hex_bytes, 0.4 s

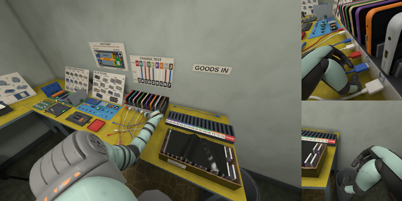R 454 448 -21, -40 82 40, 71 0 70, 14, tips 14 21 91, 14 58 92, 6 37 62. L -37 642 612, 19 82 55, 94 2 -35, 9, tips 13 -23 91, 15 -52 92, 6 -38 53. Base. Head 43 35. Camera 1462, -2 61 79, 100 4 0

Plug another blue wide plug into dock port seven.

8037FB7FD800800800D4F8008008008008008008008008007F28037F77EC7F77DDDF18107E77FE8007E680380080083F800800800800800
